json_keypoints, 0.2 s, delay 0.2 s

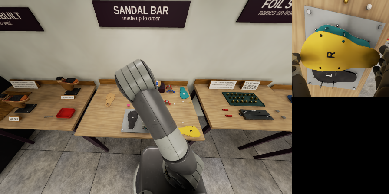R 466 152 905, -1 0 -100, -100 -9 1, 152, tips 0 -110 164, 30 103 170, 0 109 167, -30 103 170. Base. Camera 17 156 1700, 65 -1 -76, -1 -100 0
{"arm": {"points": [467.0, 151.6, 1025.2, 551.9, 159.5, 904.6, 380.2, 144.8, 905.9], "thumb": [0.0, -109.7, 164.4], "index": [30.3, 103.1, 169.8], "middle": [0.0, 108.7, 166.7], "ring": [-30.3, 103.3, 169.7]}, "base": [0.0, 0.0, 0.000]}

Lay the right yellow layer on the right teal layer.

{"arm": {"points": [464.3, 152.1, 1025.2, 549.7, 156.7, 904.8, 377.6, 148.5, 905.7], "thumb": [0.0, -105.3, 166.7], "index": [30.3, 103.6, 169.1], "middle": [0.0, 100.2, 170.7], "ring": [-30.3, 103.9, 169.0]}}
